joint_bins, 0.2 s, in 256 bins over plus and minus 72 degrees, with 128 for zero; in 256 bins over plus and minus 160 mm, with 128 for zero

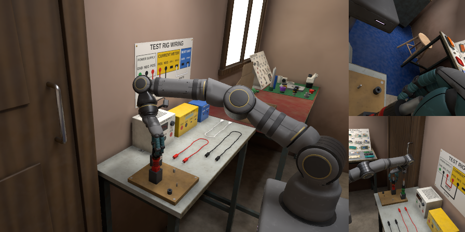R joints 17 63 42 39 -6 108 -123, 531 37 138, 0 0 -100, -71 70 0, 25, tips 13 21 105, 20 58 105, 5 58 105. Torso joints 461. Base. Camera 206 676 559, 36 -85 -38, -91 -40 5

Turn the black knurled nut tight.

138 119 129 148 136 110 143 25 128 129 128 128 126 128 128 126 128 128 128 128 128
